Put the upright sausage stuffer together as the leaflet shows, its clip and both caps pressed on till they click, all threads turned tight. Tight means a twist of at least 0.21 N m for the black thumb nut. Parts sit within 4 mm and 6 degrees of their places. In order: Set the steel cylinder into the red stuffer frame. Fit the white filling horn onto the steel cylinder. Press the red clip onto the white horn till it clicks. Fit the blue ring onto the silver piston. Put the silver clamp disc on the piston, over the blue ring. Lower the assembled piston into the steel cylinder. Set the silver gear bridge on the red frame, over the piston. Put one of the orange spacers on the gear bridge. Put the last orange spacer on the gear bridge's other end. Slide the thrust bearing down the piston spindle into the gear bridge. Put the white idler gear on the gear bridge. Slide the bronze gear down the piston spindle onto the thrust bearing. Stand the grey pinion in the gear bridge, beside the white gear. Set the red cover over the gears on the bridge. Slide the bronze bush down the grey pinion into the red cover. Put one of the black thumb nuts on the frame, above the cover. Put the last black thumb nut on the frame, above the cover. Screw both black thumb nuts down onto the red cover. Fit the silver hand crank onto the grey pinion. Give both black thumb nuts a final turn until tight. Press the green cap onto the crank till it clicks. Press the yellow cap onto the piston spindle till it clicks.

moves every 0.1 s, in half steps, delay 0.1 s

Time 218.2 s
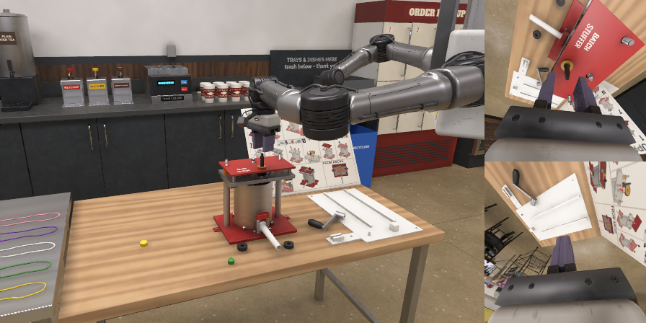C519 R588584605501596472493528596000e650512663 L516582522501600500436500577034e544538445

L537486460
L549510446499504498500
L557532439499506498500
L555562440500506500500
L547586447500506500500
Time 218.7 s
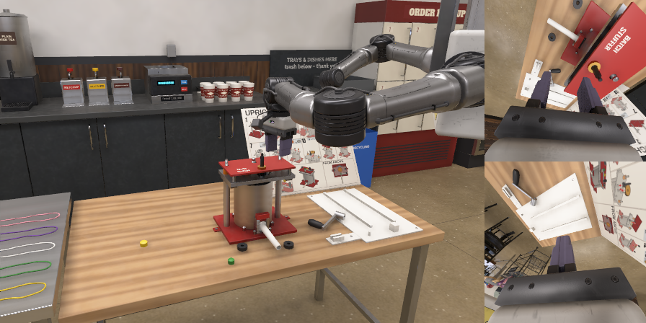C519 R588584605501596472493528596000e650512663 L528583510501600500439501579047e548538432

L538606459500506500500
L527614470500506500500e520534479
L516620484500506500500
L508620493
R500500500 L505624497500504500500
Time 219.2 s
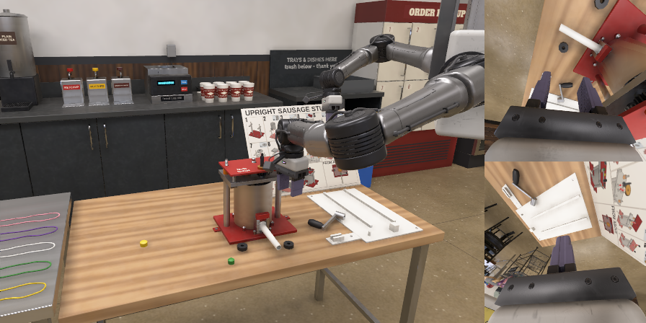C519 R588584605501596472493528596000e650512663 L535612501501600500443501582047e555547424

L503622498500506500500
L503612498501506502500
L502596496501504502500
L501568497
L500538500500502500500
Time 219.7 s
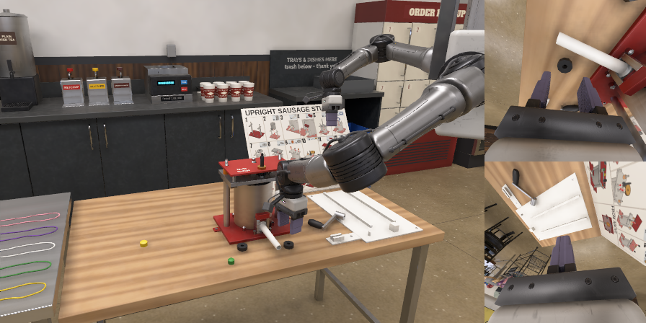C519 R588584605501596472493528596000e650512663 L537642500501600500447500585047e557561429

L498516501
hold
hold
hold
L500506500501500502500
L500516500
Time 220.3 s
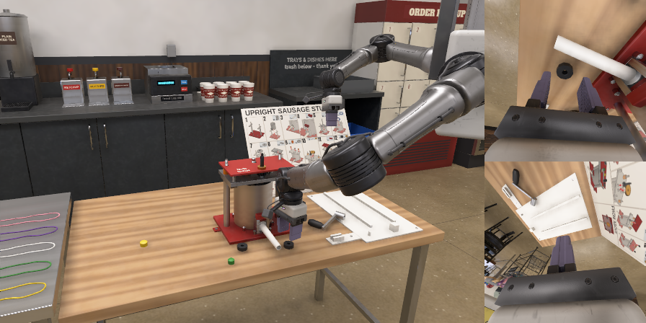C519 R588584605501596472493528596000e650512663 L536644501501600500447500585047e558563430

L502530499e499508510
L502536499498500501500
L500534500
L501528497501500502492
L501518497
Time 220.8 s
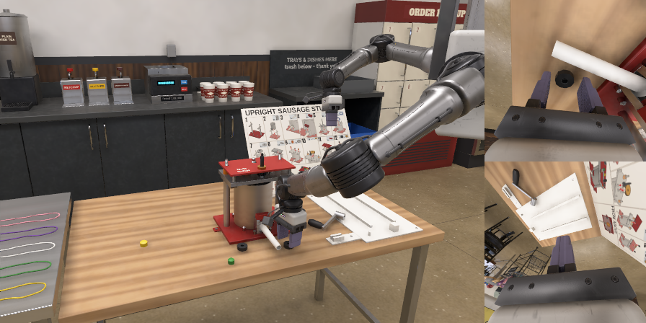C519 R588584605501596472493528596000e650512663 L536652500500600500447500585047e558566432

L500510500500500500500
hold
hold
hold
L501500497500500500481
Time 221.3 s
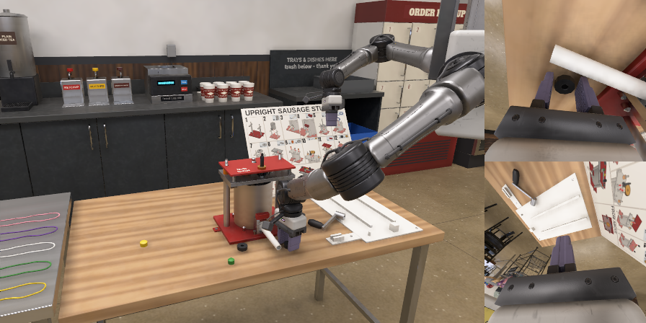C519 R588584605501596472493528596000e650512663 L536654500499600500448499585039e558566433

L500500500
hold
hold
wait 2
L500496500
L500488500
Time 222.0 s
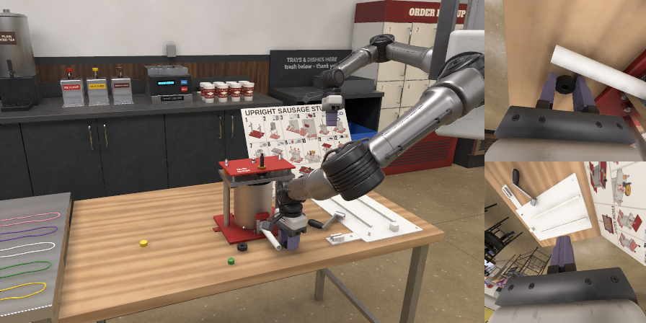C519 R588584605501596472493528596000e650512663 L537654500499600500448500585030e558566433

L500470500
L500450500499498498500
L499426498499492498500
L499408498500486500500
L498394501500482500500
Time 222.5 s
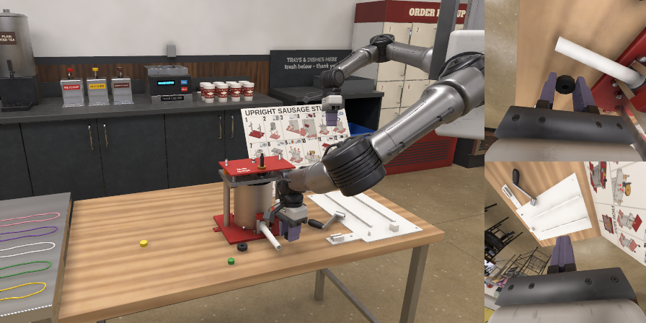C519 R588584605501596472493528596000e650512663 L537641500500600500444500583030e557560428

L499386503499478498500
L500382504499474498500
L499382510500472500500e490452487
L498384520500470500500e483452503
L498388532499468498500
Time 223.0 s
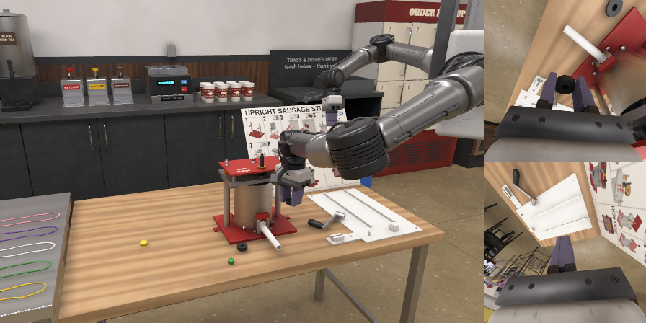C519 R588584605501596472493528596000e650512663 L537611502499600500427499569030e555547424

L496394549499466498500
L494404561500466500500
L495420577500466500500
L492442588500468500500
L490472601500470500500
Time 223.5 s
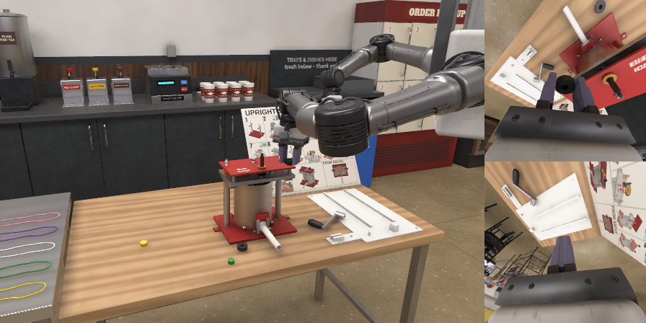C519 R588584605501596472493528596000e650512663 L535588514500600500411500546030e549542434

L490496608500472500500
L490510608500474500500
L490512601501476502500
L493510574501482502500
L496508544503490501500
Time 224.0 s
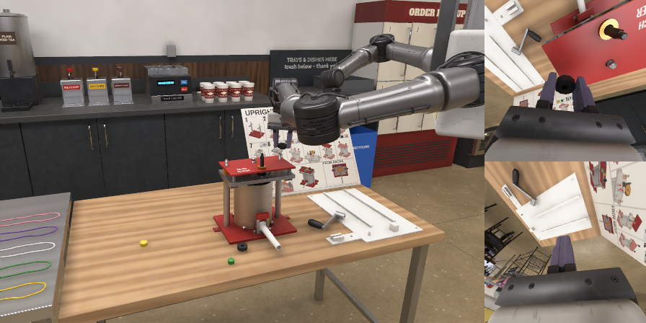C519 R588584605501596472493528596000e650512663 L533585542500600499403500522030e542545461

L497504518
hold
L500500500500500500500
hold
hold
L501504497e499496498
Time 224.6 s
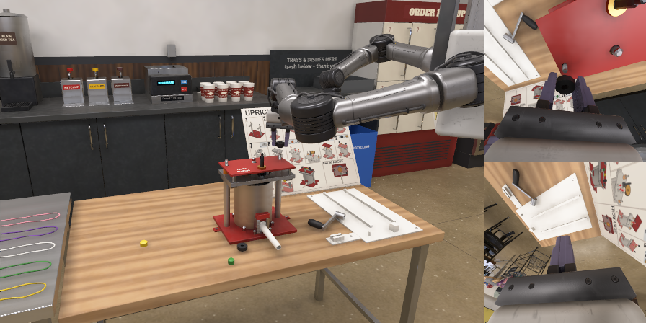C519 R588584605501596472493528596000e650512663 L532586548500600500402500518030e542546466

L500510496e500498496
L500518493
L500524493
L500524493
L500520496
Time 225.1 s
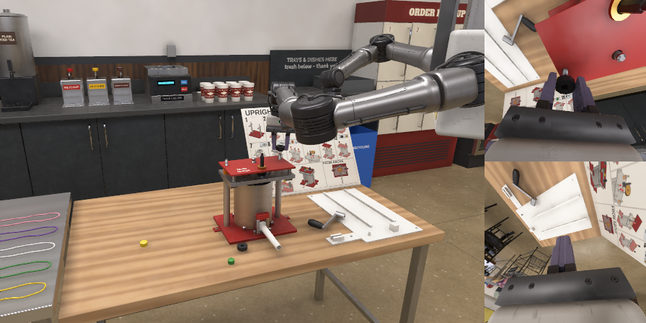C519 R588584605501596472493528596000e650512663 L532590546500600500402500518030e542546465

L499520498
L500520500
L502518499
L499508498
L499504498
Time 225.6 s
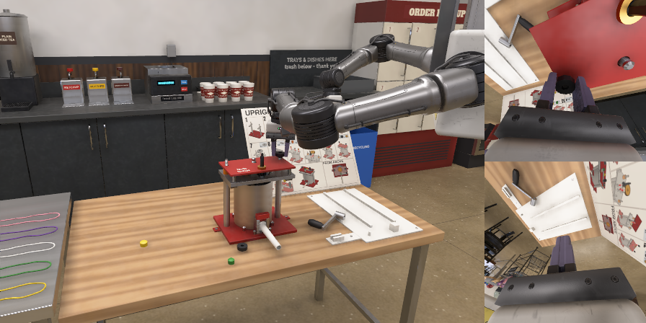C519 R588584605501596472493528596000e650512663 L532595546500600500402500518030e543549465

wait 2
L500500500
hold
L501500497
hold
L501500497500500500510
R501500497
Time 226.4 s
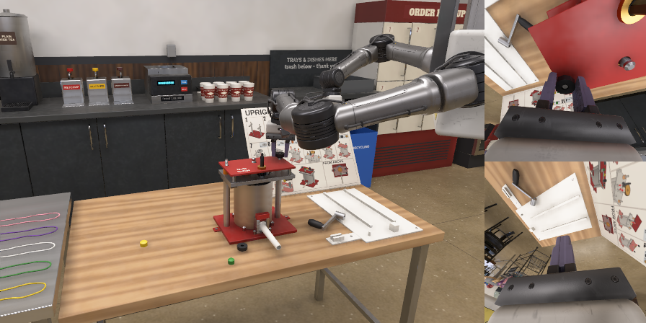C519 R588584605501596472493528596000e650512663 L532595546500600500402500518030e543549465

hold
hold
hold
hold
hold
hold
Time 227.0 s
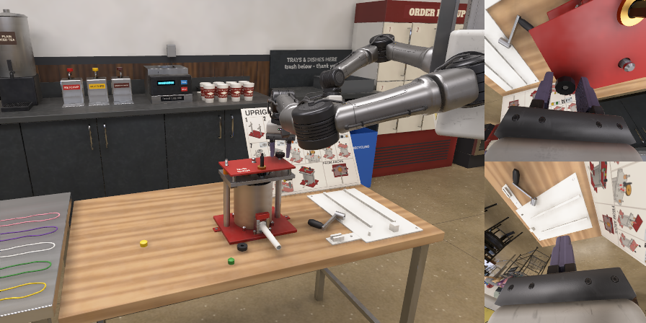C519 R588584605501596472493528596000e650512663 L532595546500600500402500518040e543549465

hold
L500494500
L498488501
L499476498
L500468496
L498472485500496500500
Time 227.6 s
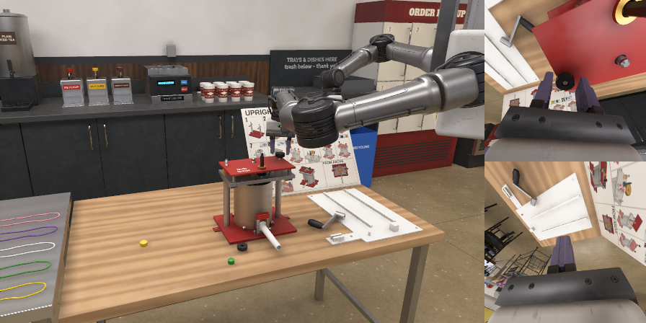C519 R588584605501596472493528596000e650512663 L532591546500600500402500518040e543548465

L497482472500494500507
L498490453501492502500
L497494437503490501500
L496496419503488501500
L494498406503484501500
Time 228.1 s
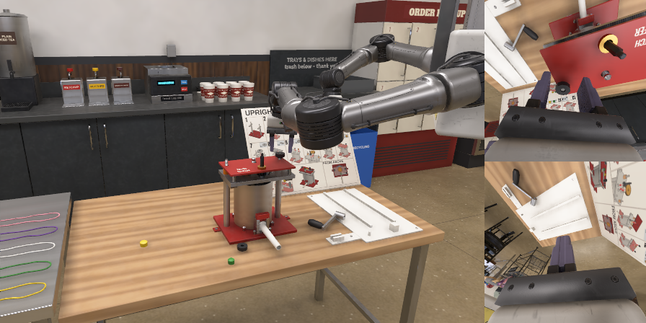C519 R588584605501596472493528596000e650512663 L531588534499600502401499511047e543546455

L489506402504484500500
L483516403505484501500
L472538412505482501500
L459560422505480501500e531504435
L451578433505474501500
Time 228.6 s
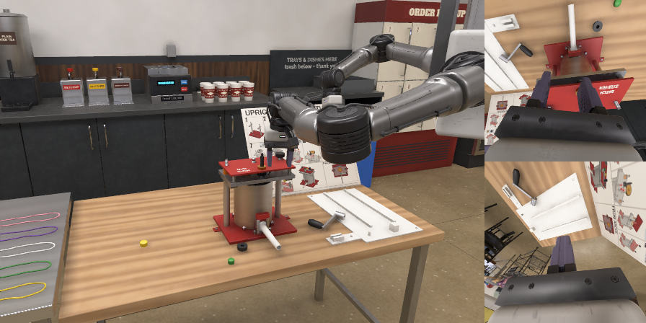C519 R588584605501596472493528596000e650512663 L527593510497600506400497495047e551546431

L446588444507470500500
L446596455509470499500
L446602464508472502500
L446606476506476503500
L448608487505480501500
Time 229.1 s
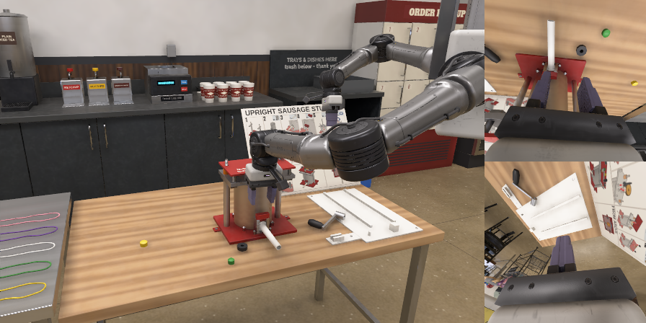C519 R588584605501596472493528596000e650512663 L511620496494599512405498468047e557554425

L450606497507482500500
L454600501505484501500e496546549
L465576504503488501500e495532542
L477548504503492501500
L488522503
